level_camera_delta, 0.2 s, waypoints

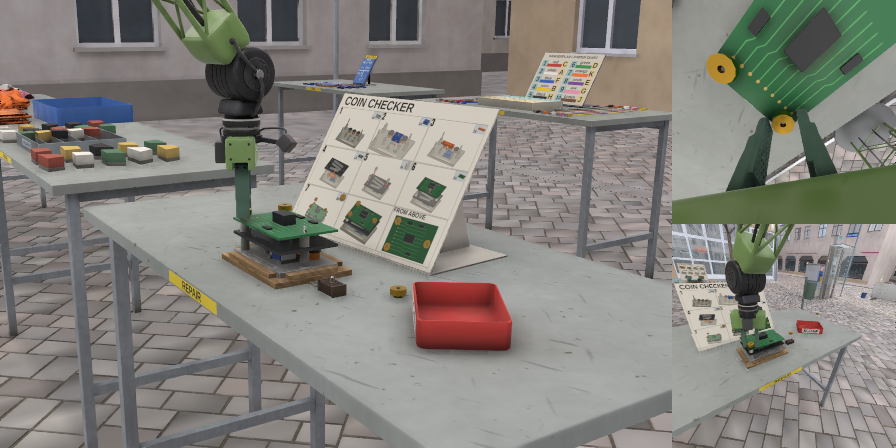R -159 313 1338, 0 100 0, 5 0 -100, 32. Base. Camera 1245, 0 24 97, 100 0 0

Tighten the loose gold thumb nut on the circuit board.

R500500500500459500500 B500500500
